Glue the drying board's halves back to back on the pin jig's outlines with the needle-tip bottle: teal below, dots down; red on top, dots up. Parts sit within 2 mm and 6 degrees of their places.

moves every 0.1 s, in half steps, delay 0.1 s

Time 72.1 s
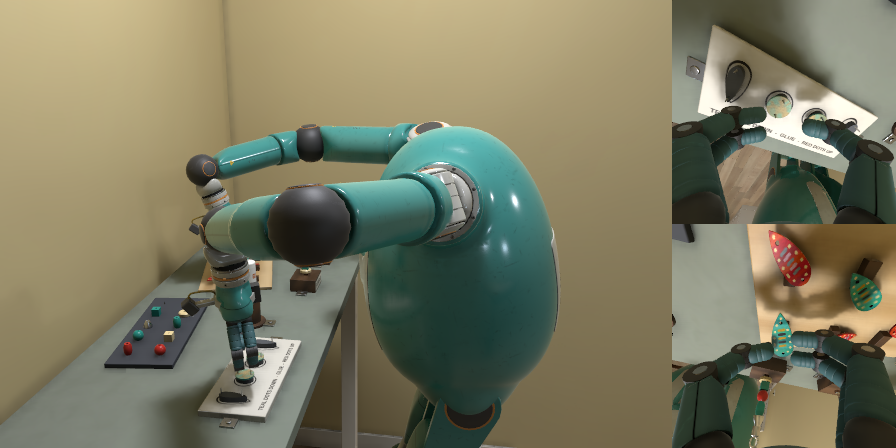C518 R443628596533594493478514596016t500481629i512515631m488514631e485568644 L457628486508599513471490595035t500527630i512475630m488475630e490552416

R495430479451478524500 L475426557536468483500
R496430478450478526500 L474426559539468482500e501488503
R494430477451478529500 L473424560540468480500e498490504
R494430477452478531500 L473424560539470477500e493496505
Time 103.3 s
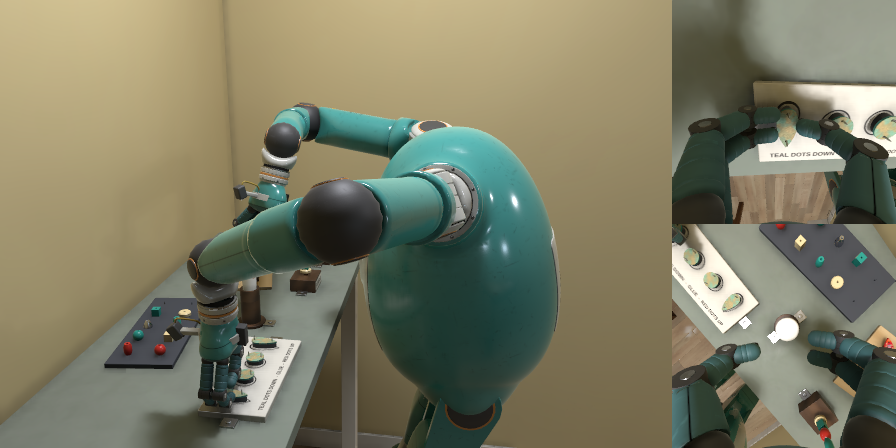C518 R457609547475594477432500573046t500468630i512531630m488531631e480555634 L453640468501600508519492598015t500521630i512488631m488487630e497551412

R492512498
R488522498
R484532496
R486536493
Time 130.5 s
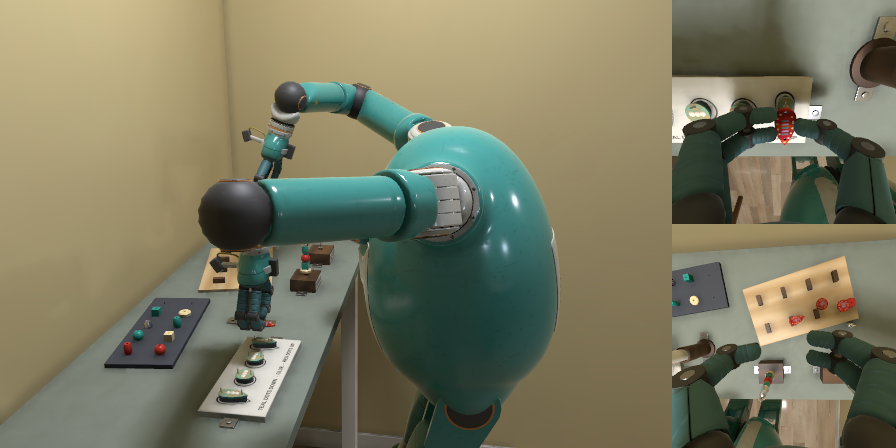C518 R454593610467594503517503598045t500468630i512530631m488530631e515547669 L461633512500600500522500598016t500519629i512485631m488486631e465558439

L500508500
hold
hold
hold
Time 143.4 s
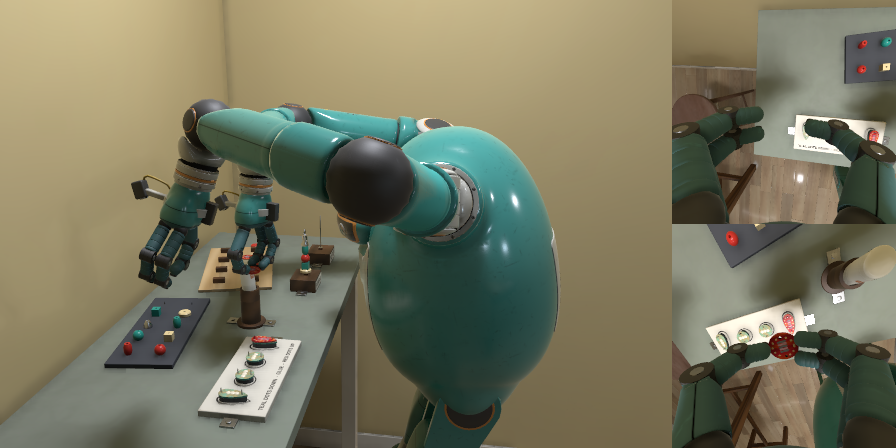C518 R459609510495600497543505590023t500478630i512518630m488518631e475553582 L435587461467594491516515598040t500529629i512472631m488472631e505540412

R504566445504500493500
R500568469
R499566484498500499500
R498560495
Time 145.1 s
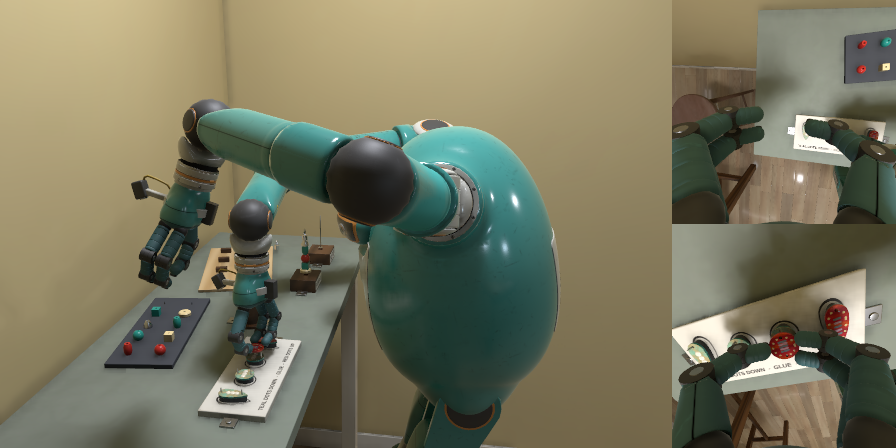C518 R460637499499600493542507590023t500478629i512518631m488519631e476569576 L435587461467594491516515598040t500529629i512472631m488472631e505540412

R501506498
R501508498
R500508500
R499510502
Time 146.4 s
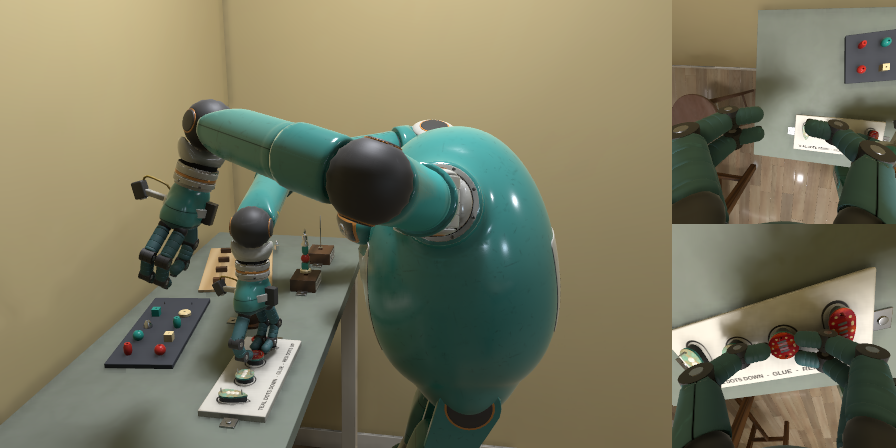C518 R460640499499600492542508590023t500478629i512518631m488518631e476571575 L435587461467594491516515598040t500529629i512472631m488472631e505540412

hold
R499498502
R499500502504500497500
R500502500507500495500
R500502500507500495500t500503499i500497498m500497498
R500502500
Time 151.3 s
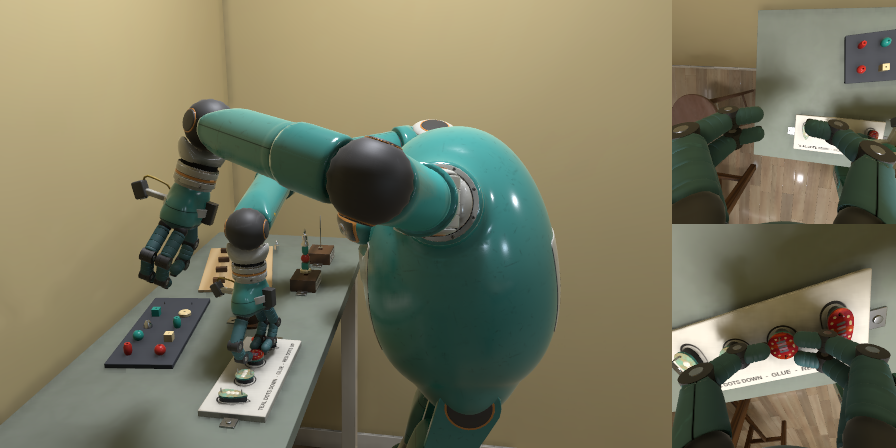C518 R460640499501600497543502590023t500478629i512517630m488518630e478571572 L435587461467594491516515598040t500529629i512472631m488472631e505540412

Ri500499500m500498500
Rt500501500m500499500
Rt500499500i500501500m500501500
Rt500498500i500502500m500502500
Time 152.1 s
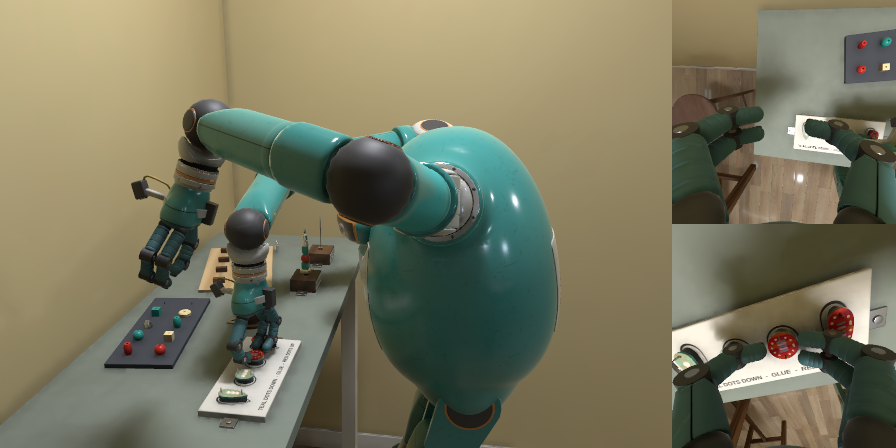C518 R460640499501600497543502590034t500473630i512524630m488524631e478571572 L435587461467594491516515598040t500529629i512472631m488472631e505540412

hold
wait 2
R500492500
R500482500
R500462500
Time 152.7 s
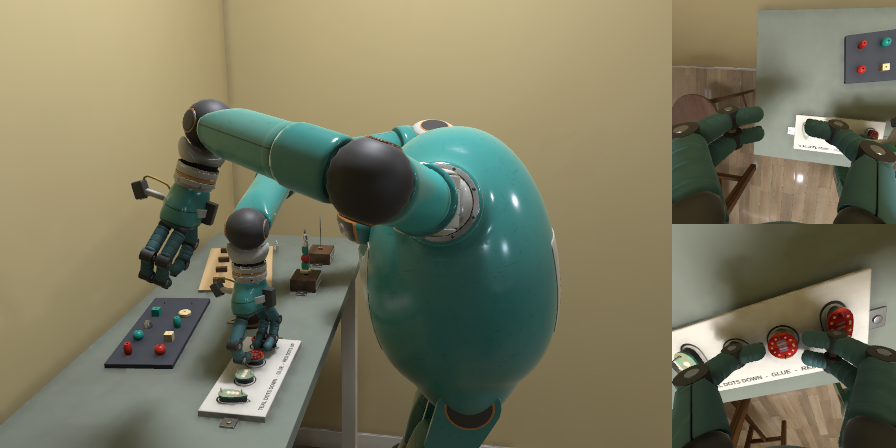C518 R460639499501600497543502590035t500473630i512525630m488525631e477570572 L435587461467594491516515598040t500529629i512472631m488472631e505540412

R500444500
R500428504499496502500
R500420513500492504500
R499418533500484509500
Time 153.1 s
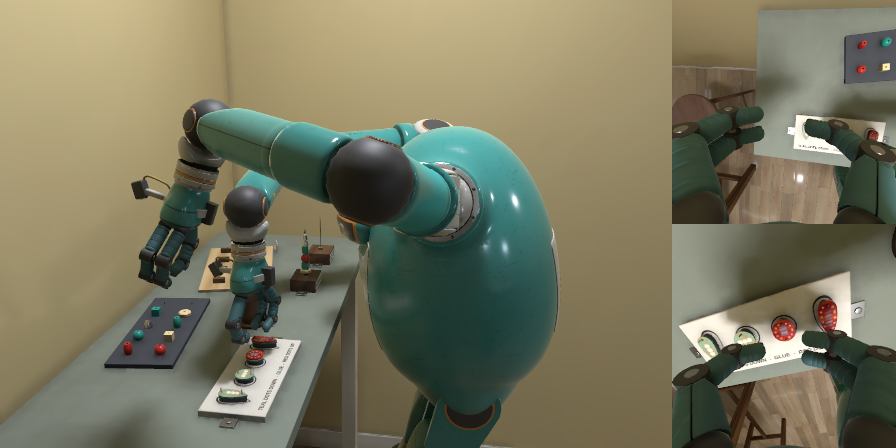C518 R460626500500600496541503591035t500473630i512525630m488525631e477561575 L435587461467594491516515598040t500529629i512472631m488472631e505540412

R496422555498472512500
R493432578497462519500
R491444595497454523500
R490452601497448523500
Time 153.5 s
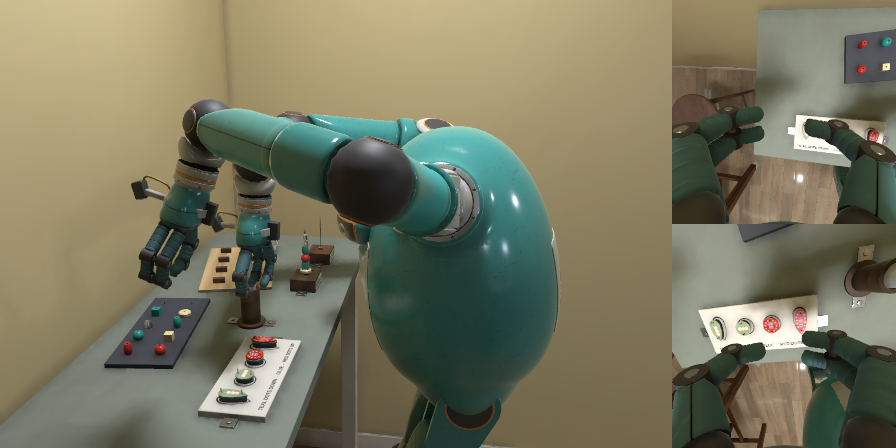C518 R459611511491599494523508597035t500473630i512525630m488525631e474553588 L435587460467594491516514598040t500529629i512472631m488472631e505540412

R491458604498446521500
R490462605502446522500
R490468605506446519500
R489474607510446516500
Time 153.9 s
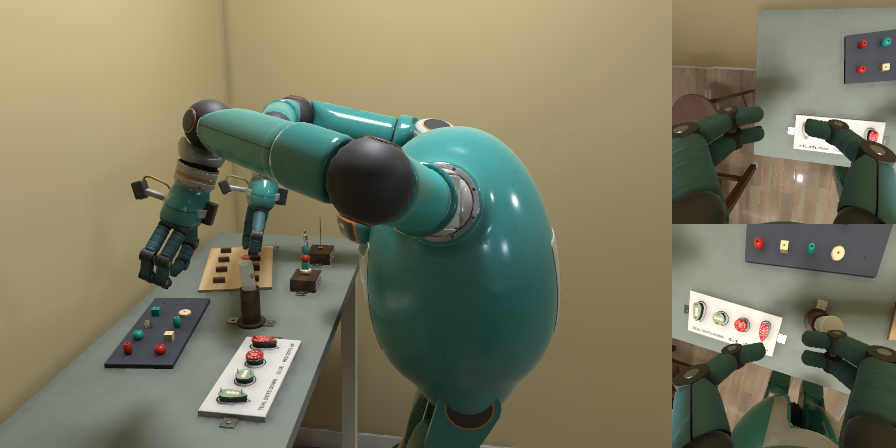C518 R456601536477596486477508597035t500473630i512525630m488525631e477548621 L435587461467594491516514598040t500529629i512472631m488472631e505540412

R489482609513446514500
R488488606519446512500
R488494606521446511500
R487500608520446510500
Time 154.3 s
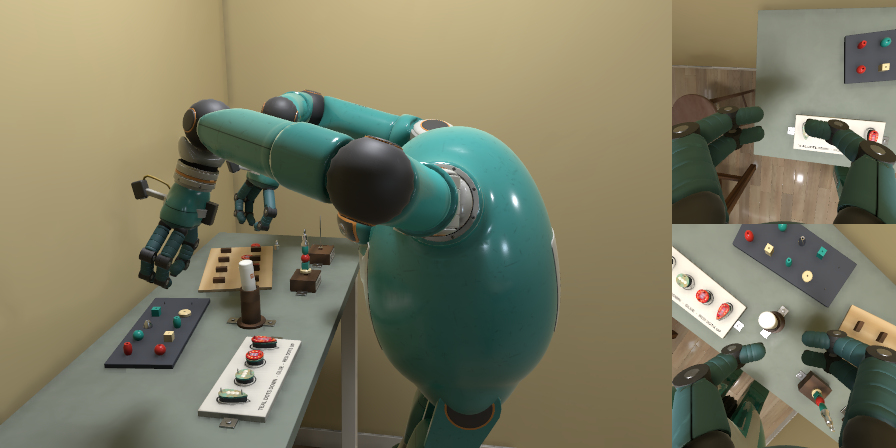C518 R454597559473595486440495580035t500473630i512525630m488525631e487548642 L435587461467594491516514598040t500529629i512472631m488472631e505540412

R488506611515444506500
R488514611510442503500
R487522613506442501500
R485530612499442497500
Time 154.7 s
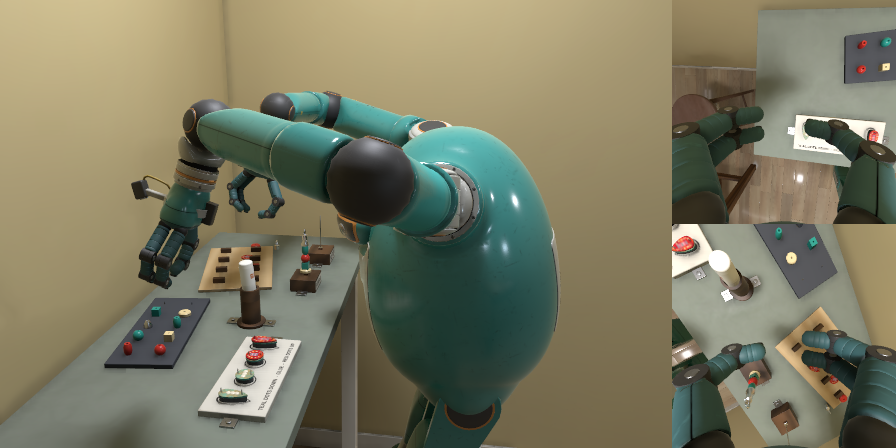C518 R451599583475595483413486547035t500473630i512525630m488525631e501553661 L435587461467594491516514598040t500529629i512472631m488472631e505540412

R485534607495442493500
R484538604491442491500
R484542600489444490500e531526523
R487556586492450489500
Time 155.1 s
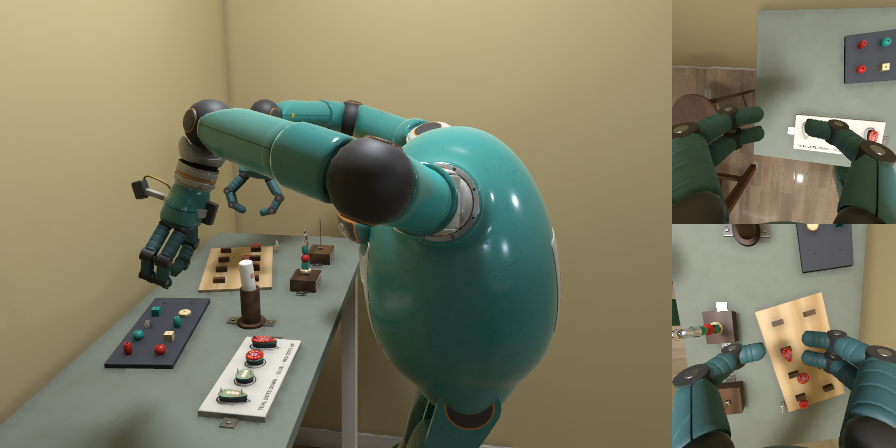C518 R449607607491595470401493508035t500473630i512525630m488525631e513560670 L435587461467594491516515598040t500529629i512472631m488472631e505540412

R490568567493458492500
R492578541494470495500
R495578518497484496500
R497572501
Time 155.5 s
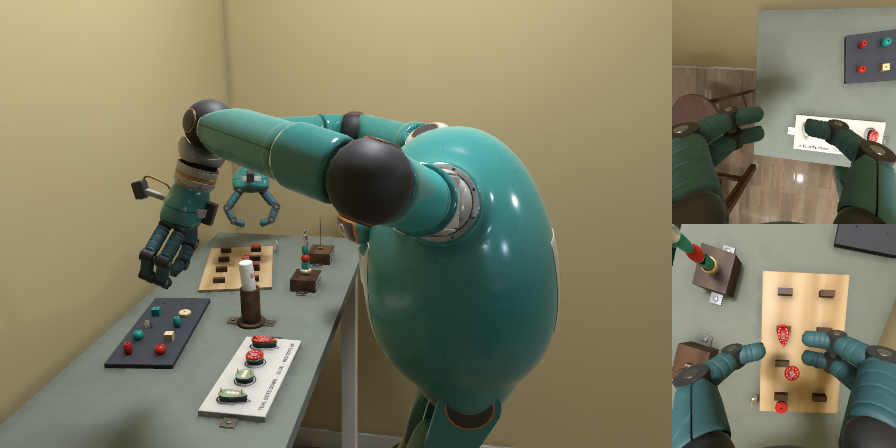C518 R447622619505593464402498481035t500473630i512525630m488525631e512569670 L435587461467594491516515598040t500529629i512472631m488472631e505540412

R499566493502498501500
R501550494
R500532496
R499516497
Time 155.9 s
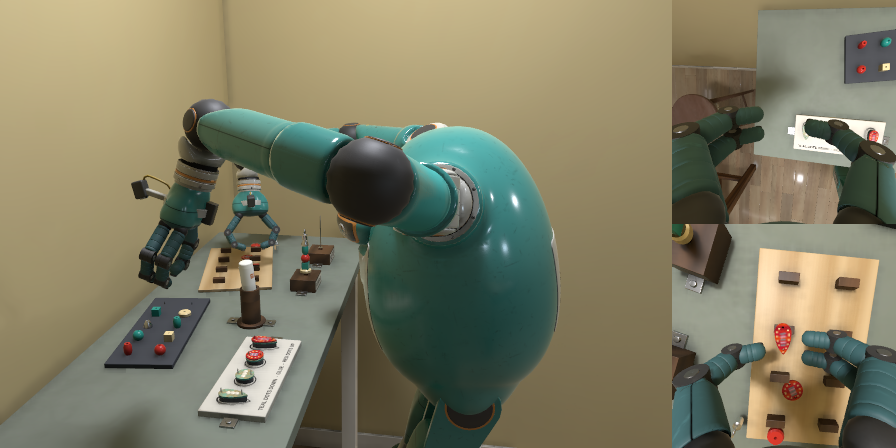C518 R447634618506593465402499480035t500473630i512525630m488525631e511574669 L435587461467594491516515598040t500529629i512472631m488472631e505540412

hold
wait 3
R500500500
R500502500
hold
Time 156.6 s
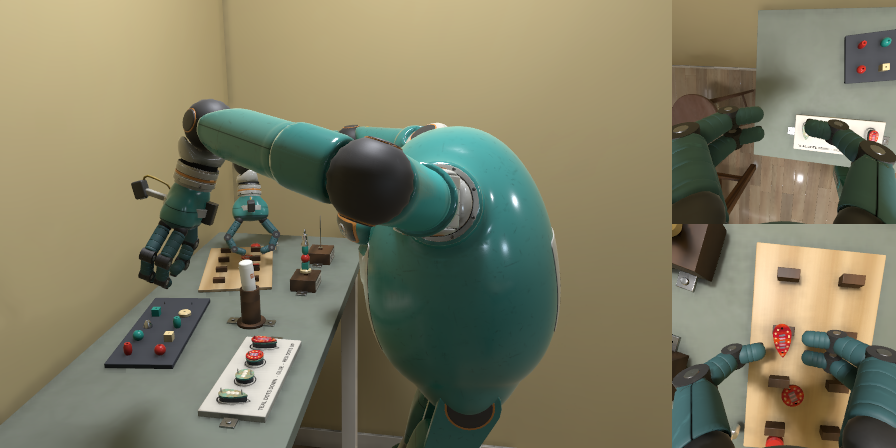C518 R447636618506593465402498480035t500473630i512525630m488525631e511574669 L435587461467594491516515598040t500529629i512472631m488472631e505540412

hold
hold
R501504498496500498500t500503500m500499500
R502510496492500498500t500505499i500498500m500498499
R503518495490500497500t500503500i500497500m500497500
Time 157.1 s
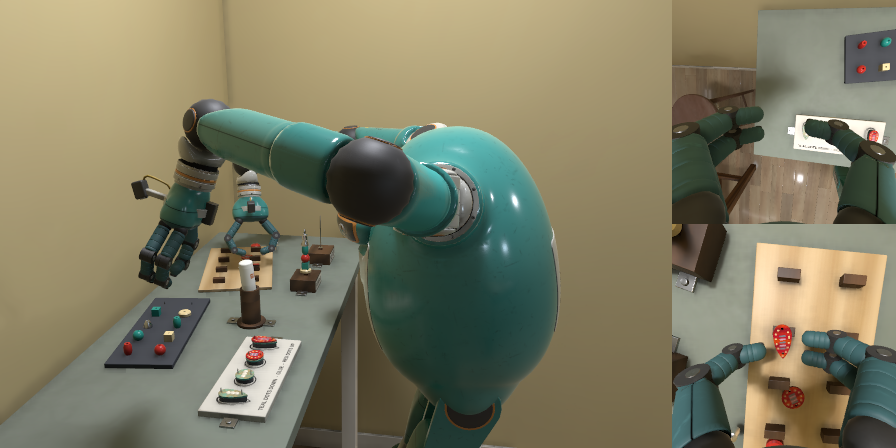C518 R447637617507592462402499480032t500475629i512525630m488525631e511575669 L435587461467594491516515598040t500529629i512472631m488472631e505540412

R501524494493500496500t500501500i500499500m500499500
R501522494495500497500t500502499i500499499m500498499
R501516494t500500501i500499500m500499500
R500508496t500500499m500498500
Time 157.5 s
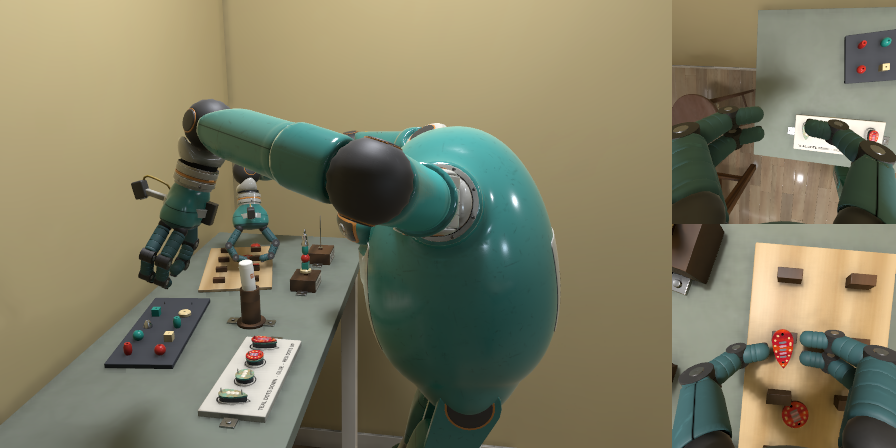C518 R448641616508591458402500480028t500477629i512523630m488523630e511579669 L435587461467594491516515598040t500529629i512472631m488472631e505540412

Rt500499501m500500501
Rt500499500
hold
Rt500504500i500496501m500496500
Rt500505500m500495499
Ri500495500m500495500
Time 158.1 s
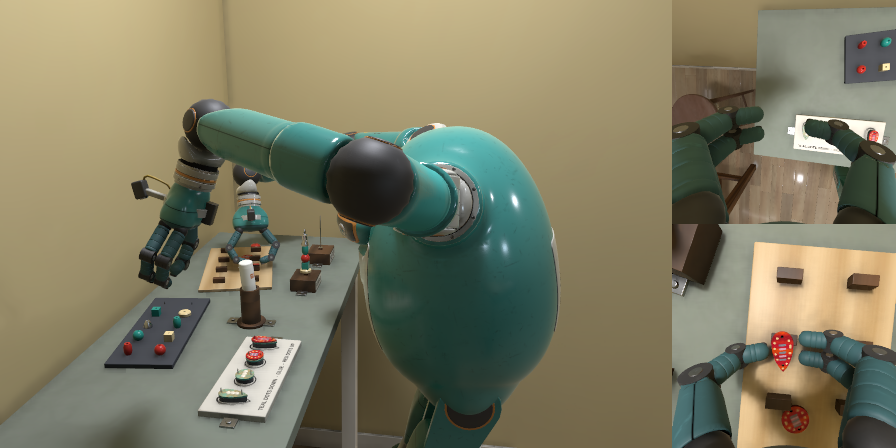C518 R448642616508591458402500480025t500478629i512521631m488521631e511579668 L435587461467594491516515598040t500529629i512472631m488472631e505540412

Rt500503500i500495500m500495500
Rt500502500i500495500m500495500
Rt500503500i500495500m500495500
Rt500498500i500499500m500495500
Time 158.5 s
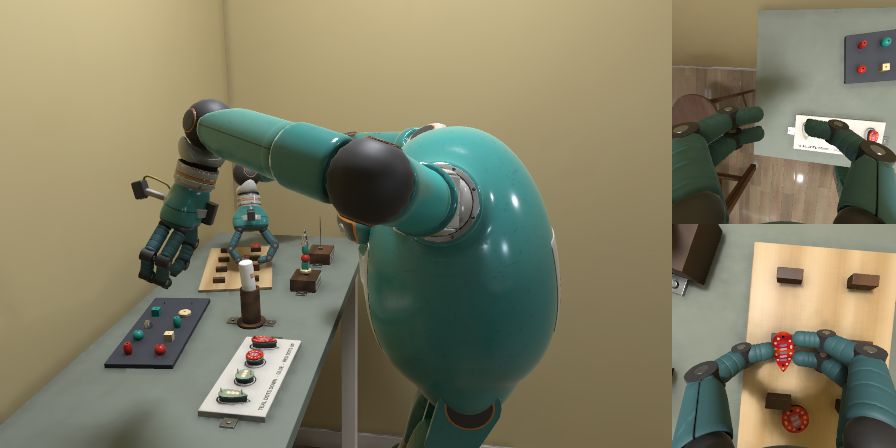C518 R448642616508591458402500480017t500482630i512516631m488515631e511579668 L435587461467594491516515598040t500529629i512472631m488472631e505540412

Rt500501499i500498499m500499499
Rt500503498i500497498m500499498
hold
Rt500505498i500496498m500498499
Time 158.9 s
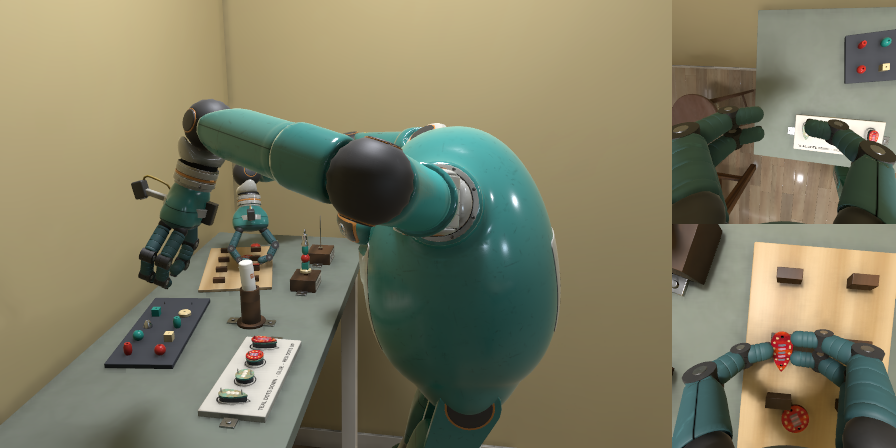C518 R447642616508591458402500480016t500481630i512515631m488514630e511579668 L435587461467594491516515598040t500529629i512472631m488472631e505540412

hold
hold
R500490500t500503499i500497499
R501478503
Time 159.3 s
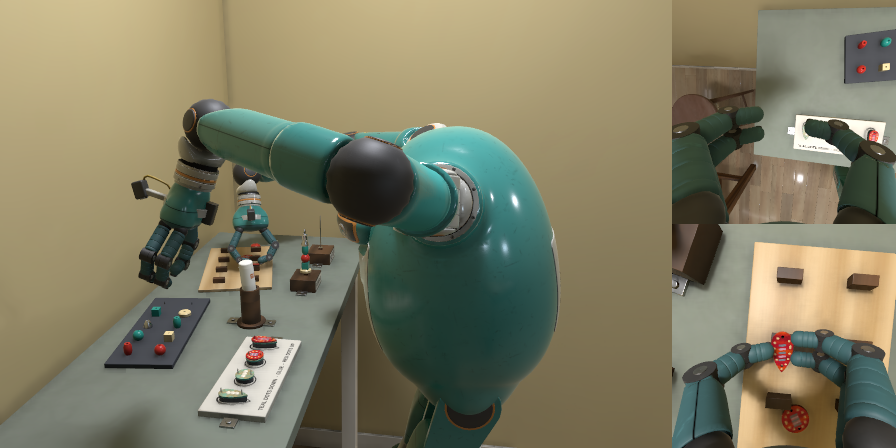C518 R448642616508591458402500480016t500481630i512515631m488514630e511578669 L435587461467594491516515598040t500529629i512472631m488472631e505540412

R501460503m500499500
R501448503e503468504
R500436496504504502500
R503428481505512503500
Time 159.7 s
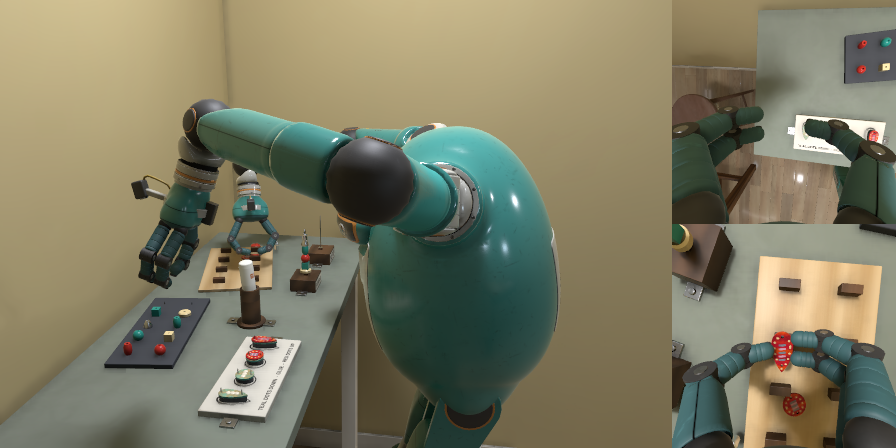C518 R447632616508591459402499480016t500481630i512515631m488514631e511572669 L435587461467594491516515598040t500529629i512472631m488472631e505540412

R508432454508524506500
R509434430511534510500
R512442407514544512500
R514452395518550514500
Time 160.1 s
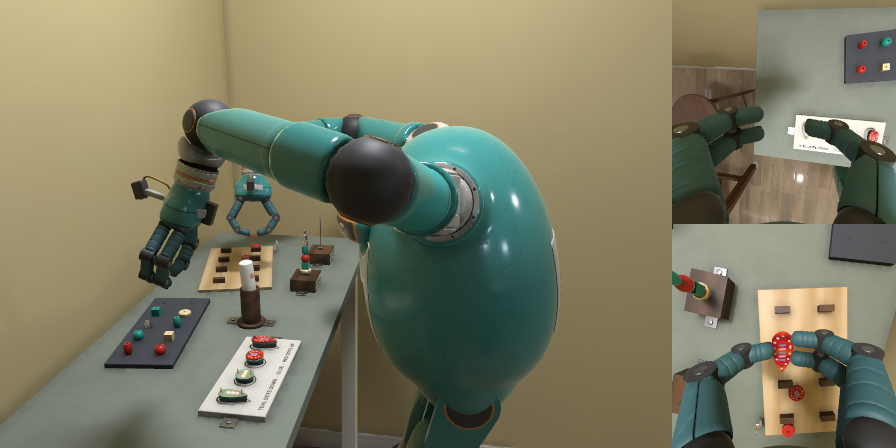C518 R449617605494594465400494500016t500481630i512515631m488514631e511564669 L435587461467594491516515598040t500529629i512472631m488472631e505540412

R513458387514554512500
R512460387509556509500t500504498
R512466385504554505500i500496498m500498499
R512472385498554499500
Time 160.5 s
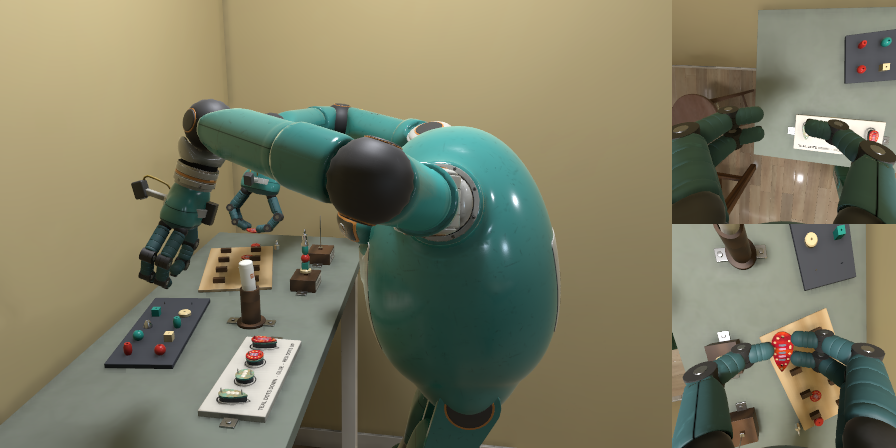C518 R451608581476595481409484537016t500481630i512515631m488514631e495557656 L435587461467594491516515598040t500529629i512472631m488472631e505540412

R512480385491554495500
R512484385486552493500t500504497e437482404
R511490384480552490500e445486402
R512496382480552490500e454494397
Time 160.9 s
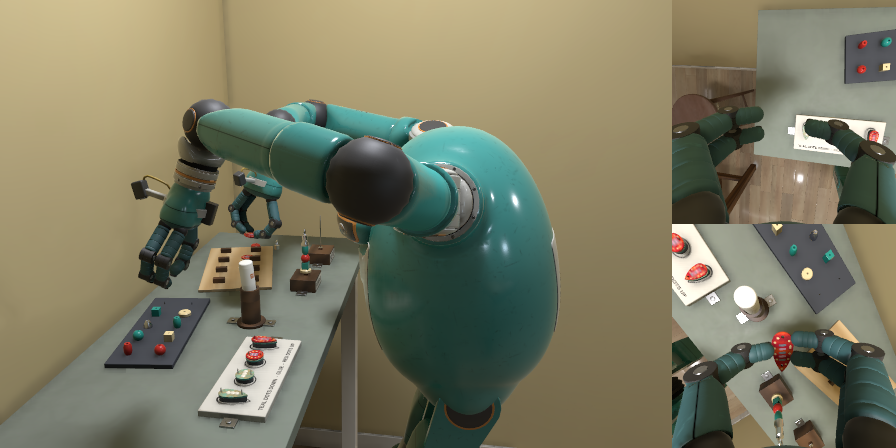C518 R453604559472595486426489567016t500481630i512515631m488514631e484554640 L435587461467594491516515598040t500529629i512472631m488472631e505540412

R512502382484554487500
R510508381488554485500
R509518383493554483500
R508520385498552481500
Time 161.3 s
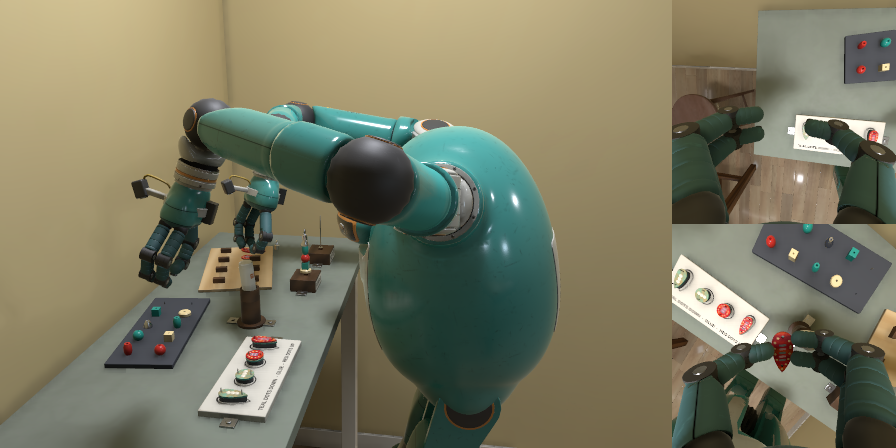C518 R455605530476596486462504593016t500481630i512515631m488514631e474553608 L435587461467594491516515598040t500529629i512472631m488472631e505540412

R511526384501552480500
R512532387502552479500
R509546401503544481500
R504562423503534486500
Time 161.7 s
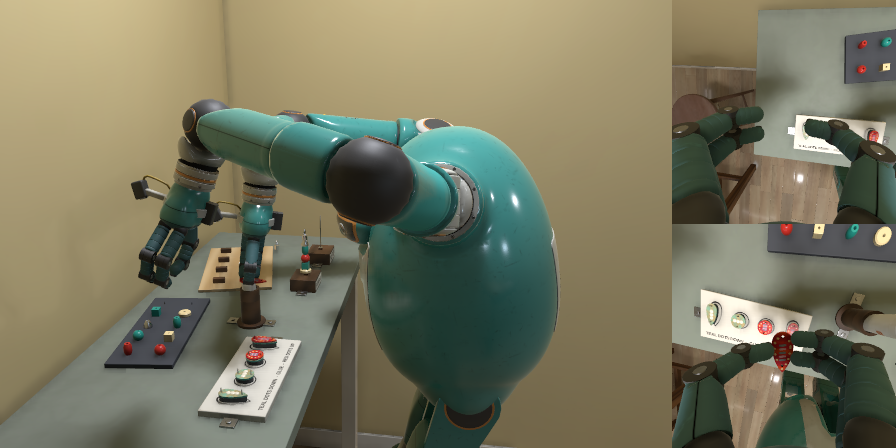C518 R458611505488599495501505600016t500481629i512515631m488514631e476556579 L435587461467594491516515598040t500529629i512472631m488472631e505540412

R501570455501522494500
R499566484
R499550497497502501500
R500530500
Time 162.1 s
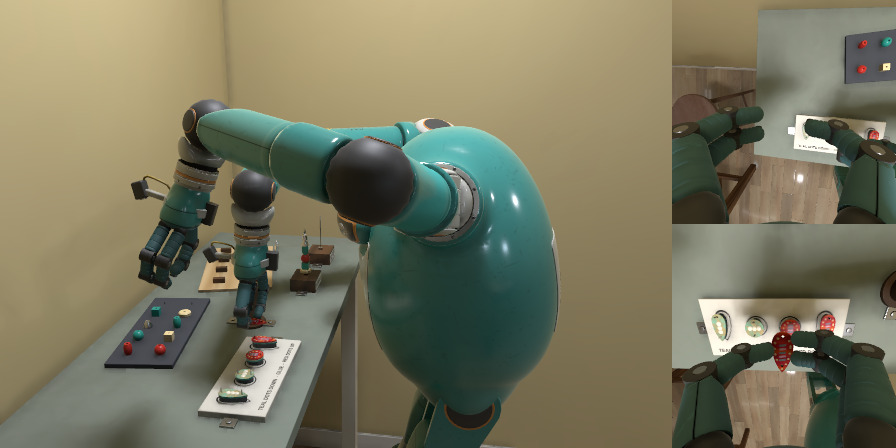C518 R458625497492600498515503599016t500481629i512515631m488514631e478564571 L435587461467594491516515598040t500529629i512472631m488472631e505540412

R500514500
hold
hold
hold
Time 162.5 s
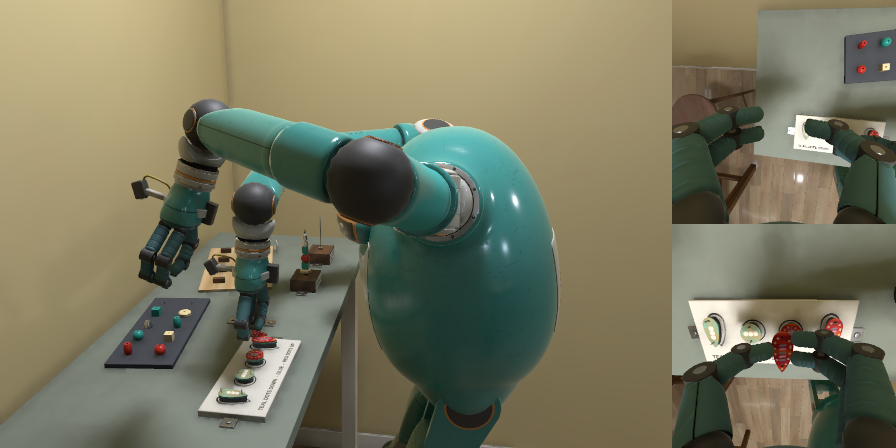C518 R458628497492600497515504599016t500481629i512515631m488514631e478565572 L435587461467594491516515598040t500529629i512472631m488472631e505540412

B500502500
B500507500
B500515500
B500522500
B500527500
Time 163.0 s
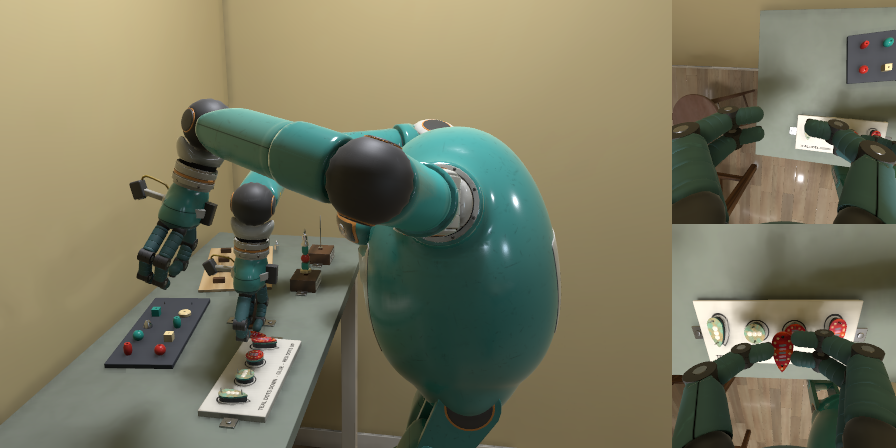C518 R457628494492600497515505599016t500481629i512515631m488514631e477565566 L434587457467594491516515598040t500529629i512472631m488472631e504540407

B500531499
B500533499
B500532500
B500529500
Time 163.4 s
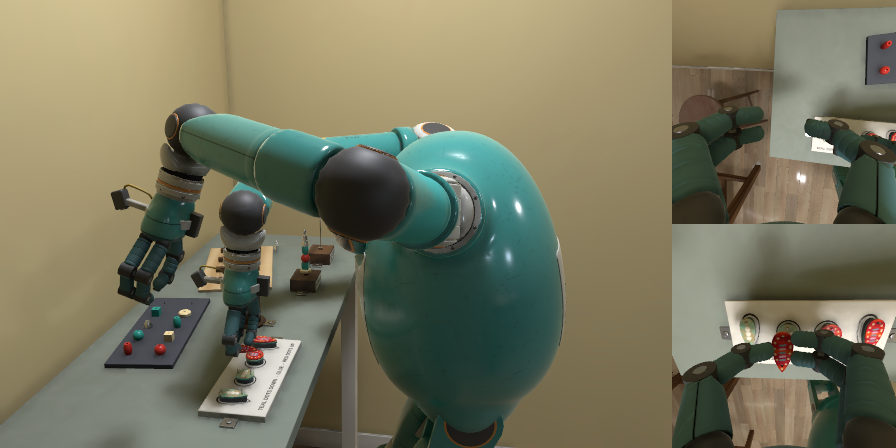C518 R455628480492600497515504599016t500481629i512515631m488514631e474565553 L432587443467594491516515598040t500529629i512472631m488472631e501540393

B500524500
B500517500
B500510500
hold
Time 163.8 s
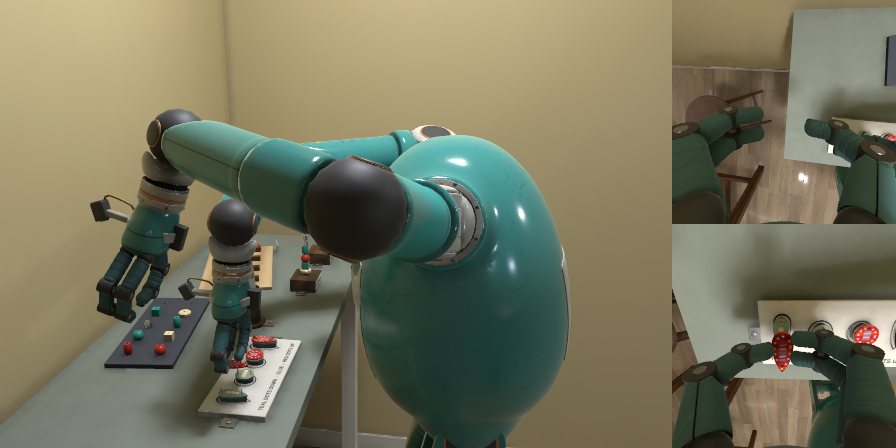C518 R453628470492600497515504599016t500481629i512515631m488514631e473565545 L430587433467594492516514598040t500529629i512472631m488472631e500540385

hold
hold
hold
hold
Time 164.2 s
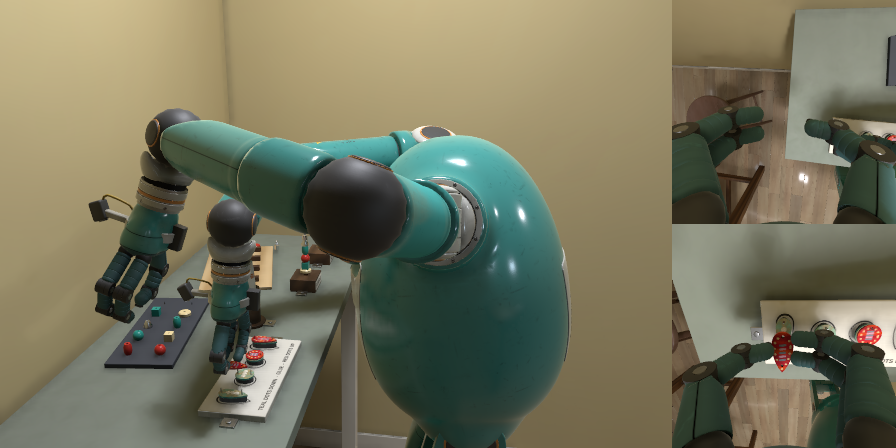C518 R453628471492600497515504599016t500481629i512515631m488514631e473565545 L430587434467594491516515598040t500529629i512472631m488472631e500540385

R498504499
R498508499
R500520500
R498530499
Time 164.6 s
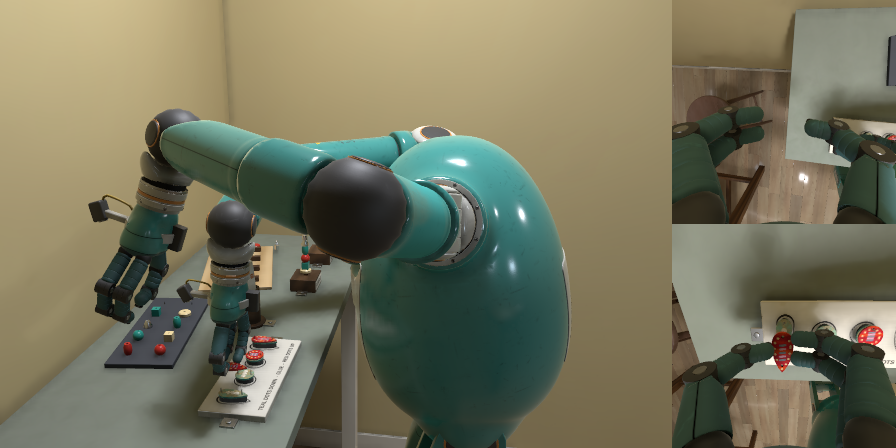C518 R453629470492600497515504599016t500481629i512515631m488514631e473565545 L430587434467594491516515598040t500529629i512472631m488472631e500540385

R499526497
R501518498
R500510500
hold
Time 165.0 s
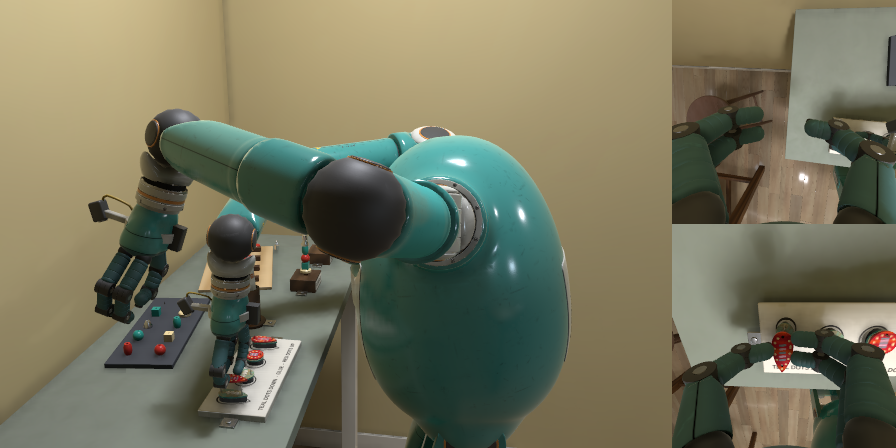C518 R453635470492600497515504599016t500481629i512515631m488514631e473568544 L430587434467594491516515598040t500529629i512472631m488472631e500540385

hold
hold
R499502502499498502500
R497506501500496504500
R497508501500494504500
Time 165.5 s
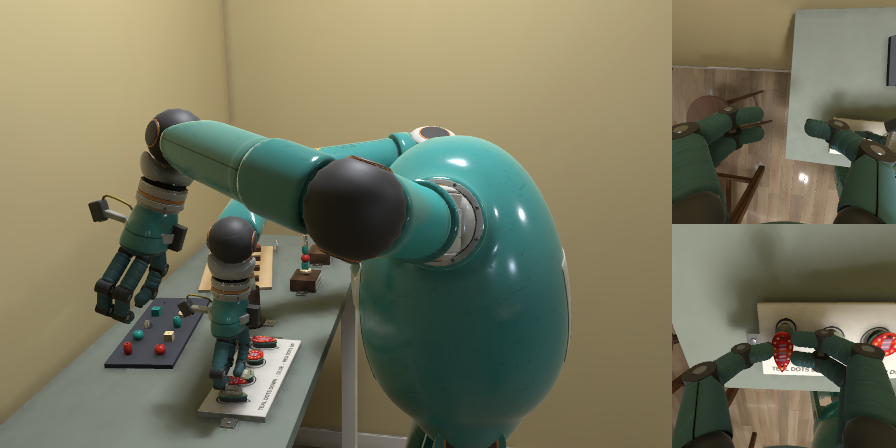C518 R452635470491600496514505599016t500481629i512515631m488514631e473569544 L430587434467594491516515598040t500529629i512472631m488472631e500540385

R499508502498494504500
R499504502
hold
hold
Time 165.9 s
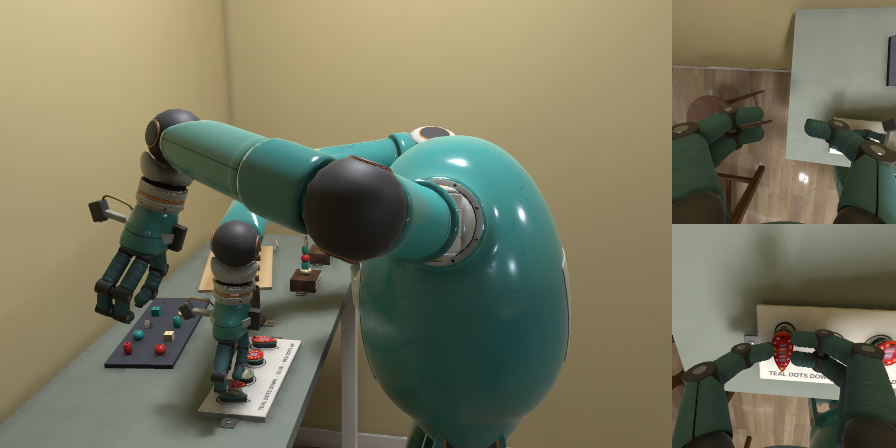C518 R452636470489599496511506599016t500481629i512515631m488514631e473569545 L430587434467594491516515598040t500529629i512472631m488472631e500540385

hold
R500502500
R500504500
R500506500497500501500
R500508500
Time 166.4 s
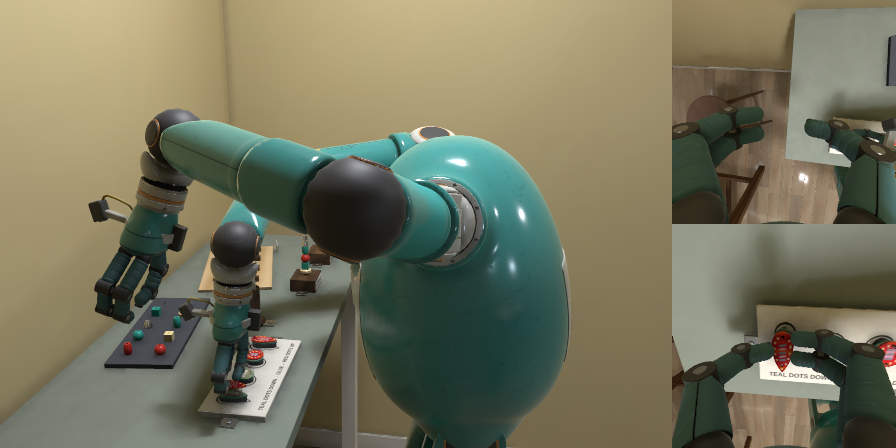C518 R452637470489599495511506599016t500481629i512515631m488514631e472569546 L430587434467594491516515598040t500529629i512472631m488472631e500540385

R500508500
R500510500
R500510500
R500512500
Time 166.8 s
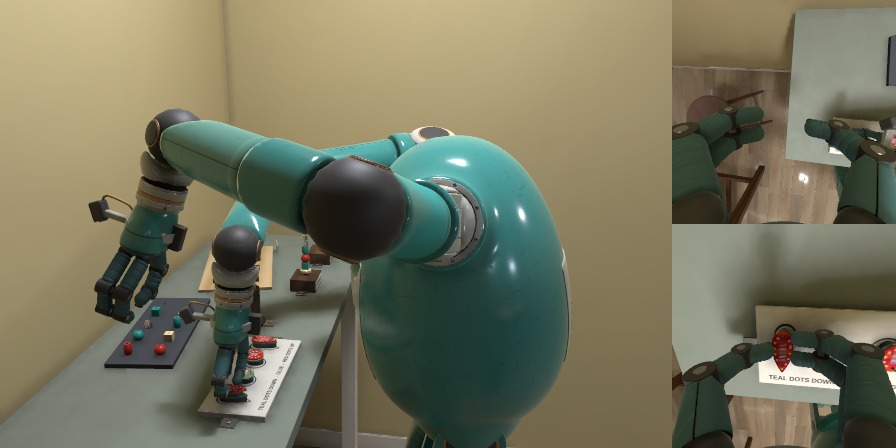C518 R452639470489599494511507599016t500481629i512515631m488514631e472570546 L430587434467594491516515598040t500529629i512472631m488472631e500540385

R500508500
R500504500
R500498500
R500496500t500504498i500495497m500499500
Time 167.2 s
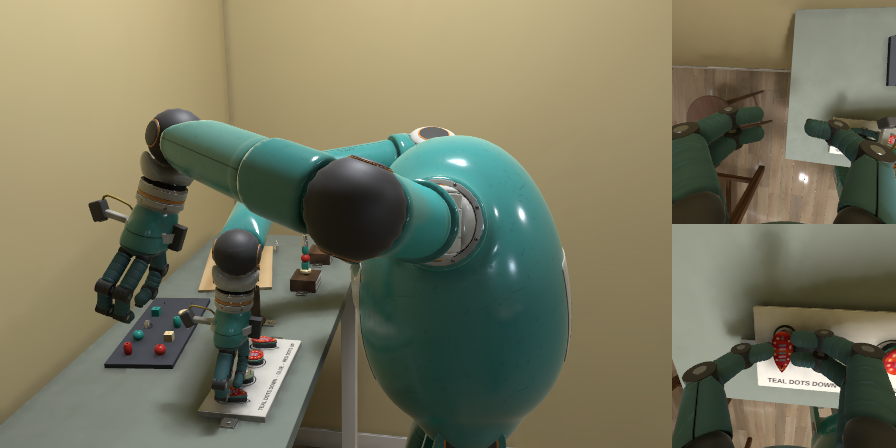C518 R452640470489599494511507599016t500481629i512515631m488514630e473571546 L430587434467594491516515598040t500529629i512472631m488472631e500540385

hold
hold
hold
hold
R500498500t500503499i500497499m500499500
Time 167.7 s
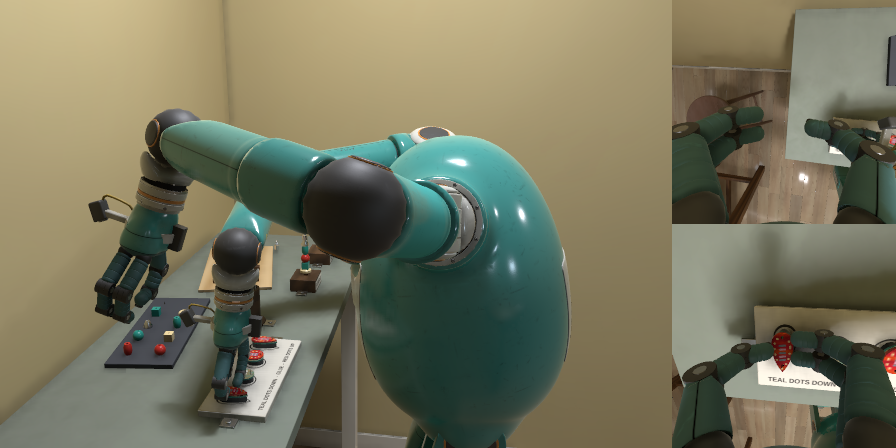C518 R452640470489599494511507599016t500481630i512515631m488514631e472571546 L430587434467594491516515598040t500529629i512472631m488472631e500540385

Rt500501500i500499500
Rt500499500i500501500m500501500
Rt500497500i500503500m500503500
Rt500496500i500504500m500504500
